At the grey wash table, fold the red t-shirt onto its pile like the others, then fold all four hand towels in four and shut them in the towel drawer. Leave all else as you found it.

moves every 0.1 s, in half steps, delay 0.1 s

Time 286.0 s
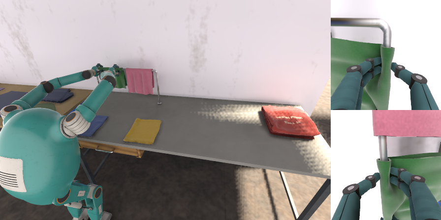C534 R387636630524514596496599486018t500480646i512516648m488516647e405612507 L348635640524514596504401513017t500517646i512484648m488484648e269632546

L498496486
R496496490 L497496484
hold
R497496492 L498494486
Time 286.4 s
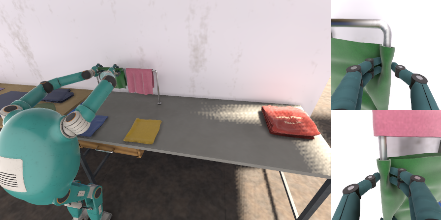C534 R387636629524514596496599486016t500481646i512515647m488514647e405612507 L348634639524514596504401513017t500518646i512483648m488484648e269632546

R499496494 L498496488
R499498496 L499496492
Li500514495m500514495
R503500504i500492497m500491497 L501500504t500491496
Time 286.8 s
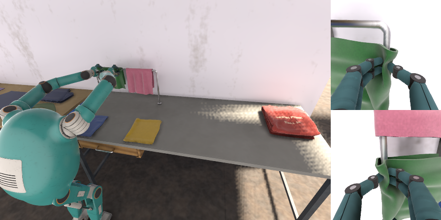C534 R386636627524514596496599487004t500489643i512509645m488511646e406611507 L348634636524514596504401514003t500508642i512487646m488488646e267632546

R503500504m500491497 L499500506500500498500t500494498
R503500504 L499498504
R502498502t500507498i500493498m500491497
R502498502 L499500504
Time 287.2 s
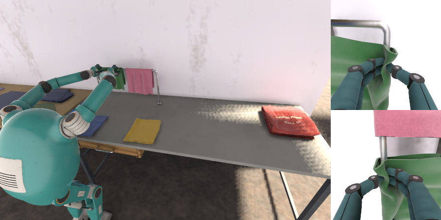C534 R386636627524514596496599486003t500489643i512509645m488511646e406611506 L348634636524514596503401514002t500508643i512489646m488488646e267632546

R502498502t500507497
R502498500t500508497i500492497m500490496 L499500504
L498500502
R500498500
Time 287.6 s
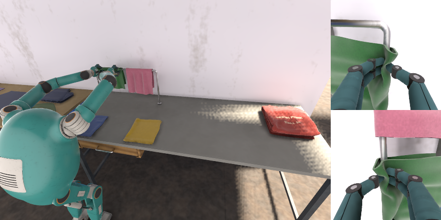C534 R386636626524514596496599486003t500489644i512508645m488510646e407611506 L348634636524514596503401514002t500508643i512489646m488489646e266632546

R500498498m500490496 L498500500
Lt500493497
R500498498 L498500500
L500502498m500510496
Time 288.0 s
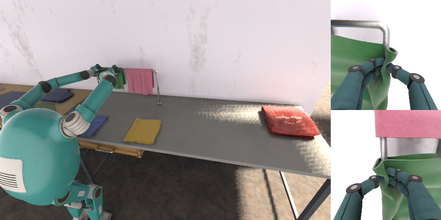C534 R386635626524514596496599486003t500489644i512509646m488510646e407611506 L347633635524514596503401514002t500508643i512490646m488489646e266632546

R500498498
R500500498 L500500498
R499500496 L499500496
R499500496 L499500494
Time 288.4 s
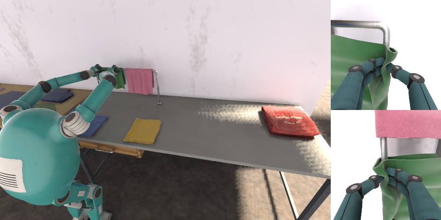C534 R386635625524514596496599487002t500489644i512509646m488509646e407610506 L347633635524514596503401514002t500508643i512490646m488489646e265632546

R499498494 L499500494
R499498494 L497498494e496492501
R497498494 L497498494e494490499
R497500492 L499498492
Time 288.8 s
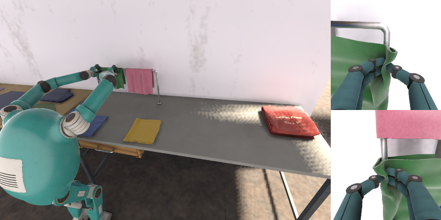C534 R386635624524514596496599487002t500489644i512509646m488509646e408610505 L347633633524514596503401514002t500508643i512490646m488489646e264631546

L499498494
R499502496 L499500496
hold
R500498498
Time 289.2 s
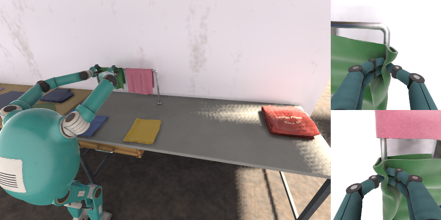C534 R386635623524514596496599487002t500489644i512509646m488509646e409609505 L347633633524514596503401514001t500508643i512490646m488489646e264630546

hold
hold
hold
hold
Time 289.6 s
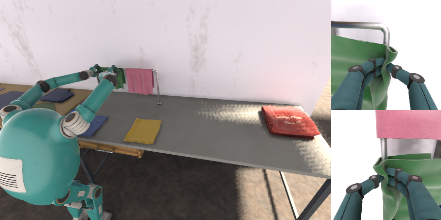C534 R386635623524514596496599487002t500489644i512509646m488509646e409609505 L347633633524514596503401514001t500508643i512490646m488489646e264630546

hold
Rm500491497
hold
hold
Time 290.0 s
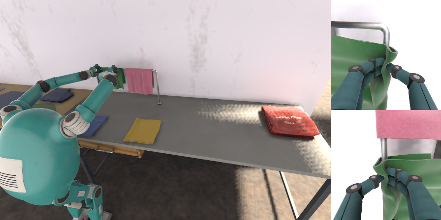C534 R386635623524514596496599487002t500489644i512509646m488508646e409609505 L347633633524514596503401514001t500508643i512490646m488489646e264630546

Ri500491497
Rt500509496
hold
Rm500491496
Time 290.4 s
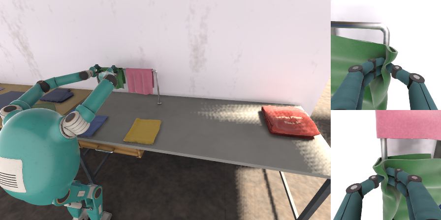C534 R386635623524514596496599487002t500489644i512508646m488508646e409609505 L347633633524514596503401514001t500508643i512490646m488489646e264630546

R500498498
R500496498 L500498498
R500494498498500500500 L500496498498500500500
R499490496496500501500 L499488496496500501500
R499482492494500501500 L497482492494500503500
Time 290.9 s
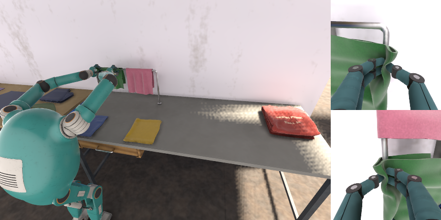C534 R386633622524516596496599484002t500489644i512508646m488508646e409608504 L347631632524516596503401516001t500508643i512490646m488489646e264629546

R496476489492500501500 L496478489492500503500
R496470487490500504500e495466485 L498472486488500502500
R495466485487500504500 L497466484486500502500
R497462480484500503500 L495462481484500503500
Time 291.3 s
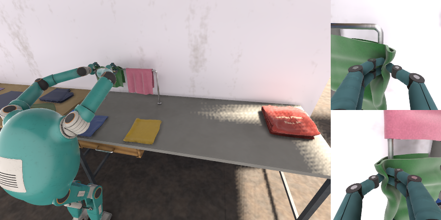C534 R385628620524523594494597478002t500489644i512508646m488508646e408601501 L346626629524524594505403523001t500508643i512490646m488489646e263624545

R496458474482500503500 L494460475483500505500
R493458471481500505500 L493458471481500505500
R493458469479500506500 L493460469479500506500i500509497
R492464467479500506500 L490464467478500504500
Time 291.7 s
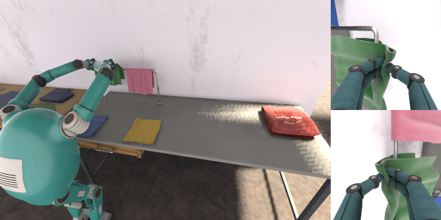C534 R383619613523537590491593464002t500489644i512508646m488508646e407594496 L344618623522538590509407537001t500508643i512490646m488489646e264616543

R492468465479500506500 L490470465478500504500
R490470463477500506500 L491472461477500506500
R490472457477500506500 L492472457477500506500
R490472453477500506500 L492474453477500506500
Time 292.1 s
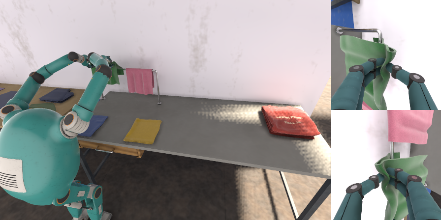C534 R381612605521553582487585449002t500489644i512508646m488508646e407589492 L342612614521553582512415552001t500508643i512490646m488489646e265609541

R491476451477500506500e493476483 L491476451477502506500
R489478451477500506500 L491480451477500506500
R491482451477502506500 L489484451477500506500
R492486453479500506500 L491486451479500506500
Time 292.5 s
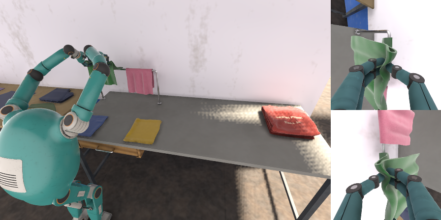C534 R379608593518568571483574434002t500489643i512509646m488508646e406584489 L340607603518568571516426566001t500508643i512490646m488490646e267603538

R492492455481500505500 L494492454479500506500
R494496456481502505500 L495496458481502505500
R494500456481504505500 L495502462480504503500
R494504456481506505500 L496504464480504503500
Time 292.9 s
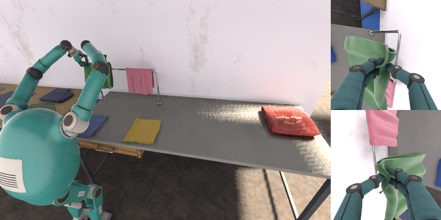C534 R378607583516578561480563425002t500490643i512509646m488508646e407583487 L338607593517578560520438576001t500508643i512490646m488490646e268600537

R494508456481508505500 L496508466481508505500
R494512454481512505500 L499512470483512507500
R494514452481514505500 L501516471483514507500
R494516452483516505500 L503516473483516505500
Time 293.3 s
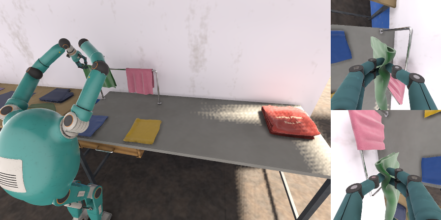C534 R376610572517586547471550419001t500490643i512509647m488508646e407581485 L338609586517586548529449581001t500508643i512490646m488490646e269600536

R494520452483518507500 L504518475483518505500e500500500
R494522452483520507500 L506520475483518507500e501492496
R494520452485520507500 L506520477485520509500e503492495
R493522450485520509500 L508522478487522508500e506500499
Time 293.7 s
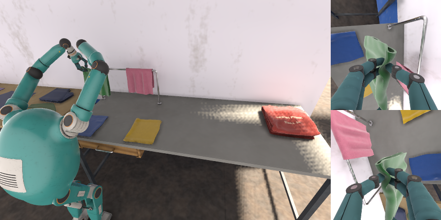C534 R375614561518592534457539419001t500490643i512509646m488508646e408580484 L339614580518592534543462582000t500507642i512490646m488490646e269599536

R494522452487522508500 L510522478487522506500e506498499
R494522454487522508500 L510522478487522506500e504498497
R494522454487522508500 L510520478489522506500e506500499
R494524454489522508500 L513520480491522508500
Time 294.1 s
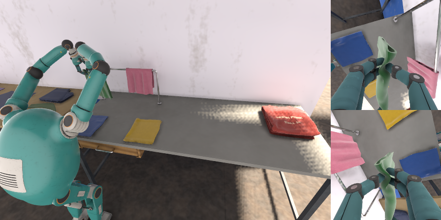C534 R373620549517596521440527425001t500490643i512508646m488508646e410580481 L342620574518596521560473575000t500507642i512490646m488490646e270600536

R492520457491522508500 L515520479491522508500
R492520457493522507500 L515522479491522508500
R493520459493522507500 L515520481493522507500e511498496
R491522459493522507500 L515520481495522505500e510494496
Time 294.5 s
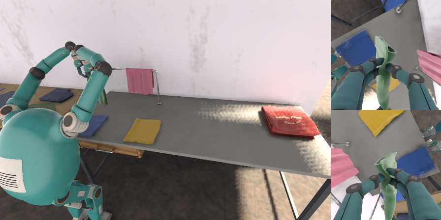C534 R372625539515598514426520435001t500490643i512508646m488508646e414580479 L345624569515598513573480565000t500507642i512490646m488490646e274600536

R491522459493524507500 L517520479495524505500
R491522459493524507500e519510495 L519524478495526507500
R491522461493526509500e522516498 L521520480495526507500
R491524461493526509500e520514497 L523522480495526507500
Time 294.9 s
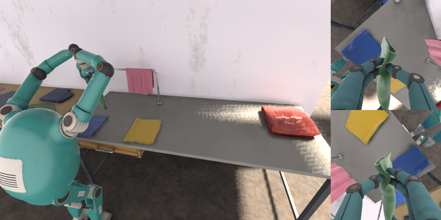C534 R370629531512599508416514448001t500490643i512508646m488508646e418582477 L348628565512599507584486552000t500507642i512490646m488490646e278601536

R491524461495528507500 L525526479495528507500e525500494
R487522462497528507500 L527522479497528507500
R488524464497528507500e520514497 L527522479499528506500
R488524466497530509500e520518501 L527524479499530506500
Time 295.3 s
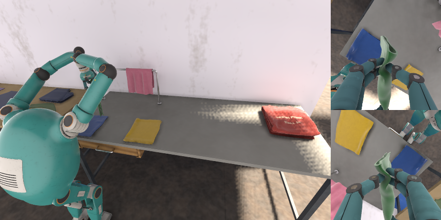C534 R367634522508600503406508467001t500490643i512508646m488508646e421584475 L354634560508600503594492533000t500507642i512490646m488490646e284602534

R488526468497532509500e518514497 L531526478497532507500
R488526468497532507500e516516499 L533526478499532506500
R487526470499532506500 L532526476501532504500
R487526474499532504500 L530526476499532504500
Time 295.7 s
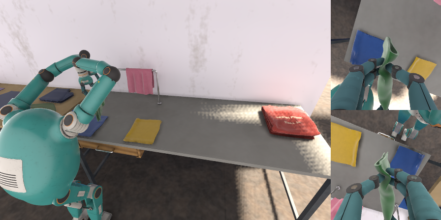C534 R364641514503600501400503494001t500490643i512508646m488508646e425587475 L362641555503600500600497506000t500507642i512491646m488490646e291605533

R488524476499530504500e508506497 L530522476499530504500
R488522480499528504500e511514504 L529522479500528502500
R491518483501524504500e509512505 L525520481502524502500
R492516487500522502500 L522516484500520502500
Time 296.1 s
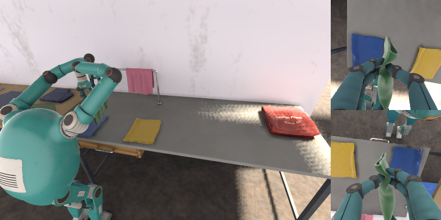C534 R362645510501600500401501512000t500490643i512507646m488508646e427589475 L367645551501600500599499488000t500507642i512491646m488491646e297607531

R492514491500518502500 L518514485500518500500
R495512493500514502500 L514510487500514500500
R497508494500508500500 L509506492500510500500
R498504498500504500500 L505504495
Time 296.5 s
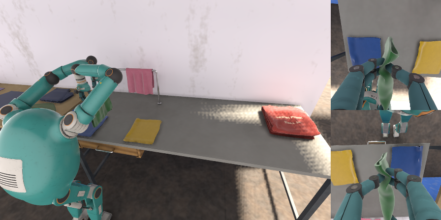C534 R361648509500600500403500523000t500490643i512507646m488507646e427589475 L370647548500600500597500476000t500507642i512491646m488491646e300609530

L502502498500502500500
R500500500500502500500 L502500500
hold
hold
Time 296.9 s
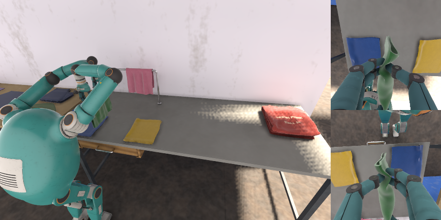C534 R361648509500600500403500525000t500490643i512507646m488507646e427589475 L371647548500600500597500476000t500507642i512491646m488491646e300609530

hold
hold
hold
hold
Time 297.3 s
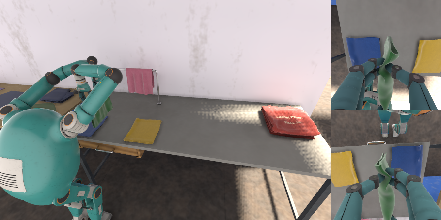C534 R361648509500600500403500525000t500490643i512507646m488507646e427589475 L371647548500600500597500476000t500507642i512491646m488491646e300609530

hold
B500496500
B500491500
B500485500
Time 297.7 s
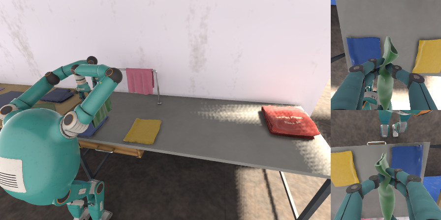C534 R362648508500600500403500525000t500490643i512507646m488507646e429589474 L372647548501600500597499476000t500507642i512491646m488491646e302609530

B500481500
B500477500
B500473500
B501470501
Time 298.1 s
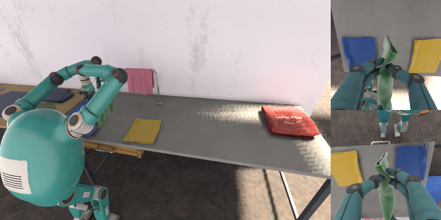C534 R372648506500600500403500525000t500490643i512507646m488507646e438589472 L382647545501600500597499476000t500507642i512491646m488491646e311609527

B501468501
B500466500
B500465500
B500464500
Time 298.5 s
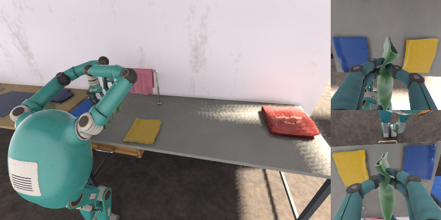C534 R388648502500600500403500524000t500490643i512507646m488507646e453589469 L398647541500600500597500476000t500507642i512491646m488491646e326609524

B500464501
B500464501
B501466500
B501468500
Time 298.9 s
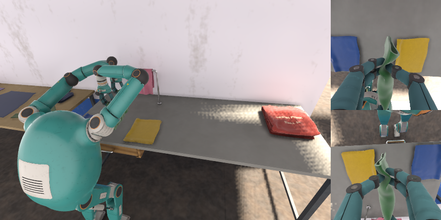C534 R402648499500600500403500524000t500490643i512507646m488507646e468589465 L412647538500600500597500476000t500507642i512491646m488491646e341609520

B500470500
B500473500
B500477500
B500482500
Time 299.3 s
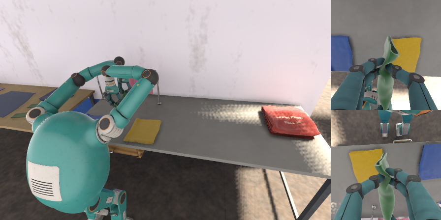C534 R414648496500600500403500524000t500490643i512507646m488507646e480589462 L424647535500600500597500476000t500507642i512491646m488491646e353609517

B500486501
B500491501
B500495500
hold
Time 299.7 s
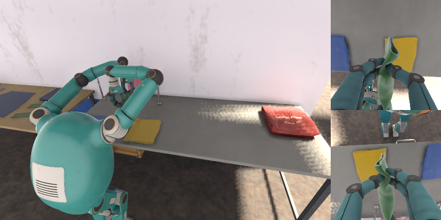C534 R418648495500600500403500524000t500490643i512507646m488507646e485589461 L428647534500600500597500476000t500507642i512491646m488491646e357609516

hold
hold
hold
hold
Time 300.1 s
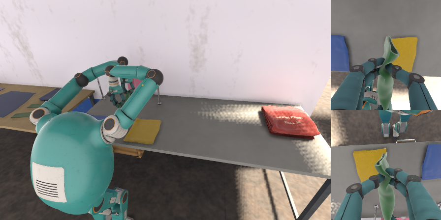C534 R418648495500600500403500524000t500490643i512507646m488507646e484589461 L428647534500600500597500476000t500507642i512491646m488491646e357609516

hold
hold
hold
hold
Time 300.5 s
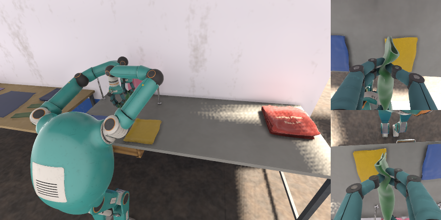C534 R418648495500600500403500524000t500490643i512507646m488507646e485589461 L428647534500600500597500476000t500507642i512491646m488491646e357609516

hold
hold
hold
hold
